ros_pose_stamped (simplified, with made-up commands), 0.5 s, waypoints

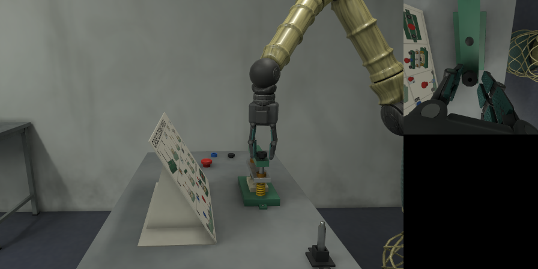R 631 -115 169, 0 0 -100, -90 44 0, 42. Camera 946 785 439, -14 -96 -22, -99 15 -2
pose: {position: {x: 0.6305, y: -0.1146, z: 0.1694}, orientation: {x: 0.529, y: -0.849, z: 0.001, w: 0.000}}
gripper: {position: 0.0417}

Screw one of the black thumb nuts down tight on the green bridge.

pose: {position: {x: 0.6308, y: -0.1164, z: 0.1686}, orientation: {x: 0.890, y: -0.456, z: 0.001, w: 0.000}}
